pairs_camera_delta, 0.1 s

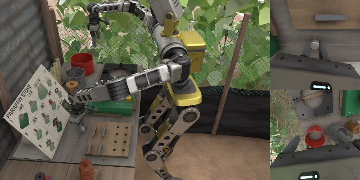R -248 -316 1591, 0 80 60, -7 60 -80, 110. L -281 199 1298, 0 80 61, -30 58 -76, 26. Base. Camera 947, 0 -80 -60

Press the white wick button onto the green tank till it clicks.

L: position x=+1 y=-21 z=-14 grip=-6
